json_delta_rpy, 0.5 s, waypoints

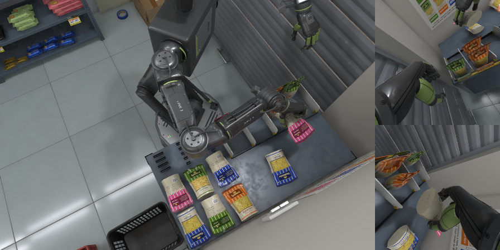R 550 -156 199, 39 -22 -89, 50 87 1, 62, tips 15 9 125, 24 86 125, 7 85 126, -10 40 63, -22 39 57. L 470 185 239, 1 -1 -100, -85 52 -1, 46, tips 14 -16 124, 21 -77 125, 4 -77 125, -13 -77 121, -27 -79 109. Base. Camera 388 -696 1170, -20 33 -92, 91 42 -4

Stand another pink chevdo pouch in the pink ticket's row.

{"right": {"position": {"x": -83.9, "y": -38.9, "z": 33.4}, "rotation": {"roll": 0.2, "pitch": 1.0, "yaw": 0.0}, "grip": 0.63, "thumb": {"thumb_x": -0.6, "thumb_y": 0.8, "thumb_z": 0.0}, "index": {"index_x": -0.1, "index_y": -0.1, "index_z": 0.1}, "middle": {"middle_x": 0.0, "middle_y": -1.1, "middle_z": -0.1}, "ring": {"ring_x": 0.0, "ring_y": 0.0, "ring_z": 0.8}, "little": {"little_x": 0.2, "little_y": 0.0, "little_z": 0.2}}, "left": {"position": {"x": -7.9, "y": 16.2, "z": 6.1}, "rotation": {"roll": 0.6, "pitch": 0.4, "yaw": 3.0}, "thumb": {"thumb_x": 0.0, "thumb_y": -0.1, "thumb_z": 0.0}, "index": {"index_x": 0.0, "index_y": -0.5, "index_z": 0.0}, "middle": {"middle_x": 0.0, "middle_y": 0.1, "middle_z": 0.0}, "ring": {"ring_x": 0.0, "ring_y": -0.2, "ring_z": -0.2}, "little": {"little_x": 0.1, "little_y": -0.2, "little_z": 0.0}}, "base": {"forward": 0.1, "left": 0.0, "turn_left": 0.0}}
